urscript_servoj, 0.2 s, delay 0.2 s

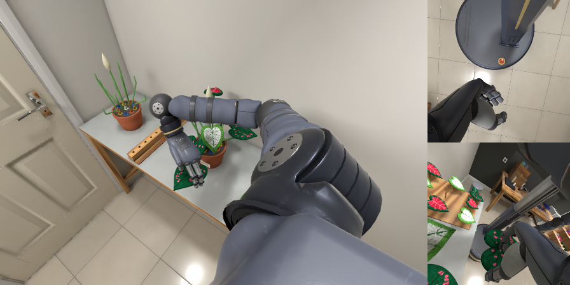R joints 33 56 -41 97 92 -115 -129, 367 -343 1073, -1 3 -100, -96 30 2, 61, tips 13 -4 124, 20 35 72, 4 109 127, -13 109 122, -19 34 62. L joints -7 10 -94 13 34 -14 17, -96 308 594, -61 52 -59, -40 44 80, 21, tips 15 -29 124, 21 -64 125, 4 -65 125, -12 -65 122, -28 -67 109. Torso joints 927. Base. Head -56 49. Camera 94 -65 1635, 37 -55 -75, -83 -56 0
servoj([0.5839, 0.9841, -0.7232, 1.6876, 1.6040, -2.0138, -2.2506]) # right
rq_move(94) # right
set_thumb([0.013, -0.004, 0.124]) # right
set_index([0.020, 0.035, 0.072]) # right
set_middle([0.004, 0.109, 0.127]) # right
set_ring([-0.013, 0.109, 0.122]) # right
set_little([-0.019, 0.034, 0.062]) # right
servoj([-0.1157, 0.1689, -1.6362, 0.2244, 0.5994, -0.2402, 0.2915]) # left
rq_move(200) # left
set_thumb([0.015, -0.029, 0.124]) # left
set_index([0.021, -0.064, 0.125]) # left
set_middle([0.004, -0.065, 0.125]) # left
set_ring([-0.012, -0.065, 0.122]) # left
set_little([-0.028, -0.067, 0.109]) # left
set_torso([0.927])
set_base([0.000, 0.000, 0.0000])
set_head([-0.9775, 0.8489])

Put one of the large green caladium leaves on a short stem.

servoj([1.1067, 0.8746, -1.1907, 1.4697, 1.7915, -2.0099, -2.2029]) # right
rq_move(134) # right
set_thumb([0.012, 0.004, 0.125]) # right
set_middle([0.004, 0.104, 0.128]) # right
set_ring([-0.012, 0.105, 0.123]) # right
set_little([-0.019, 0.035, 0.062]) # right
servoj([-0.1191, 0.1707, -1.6144, 0.2277, 0.5747, -0.2428, 0.2939]) # left
rq_move(199) # left
set_thumb([0.015, -0.029, 0.125]) # left
set_middle([0.004, -0.065, 0.126]) # left
set_base([0.000, 0.000, 0.0003])
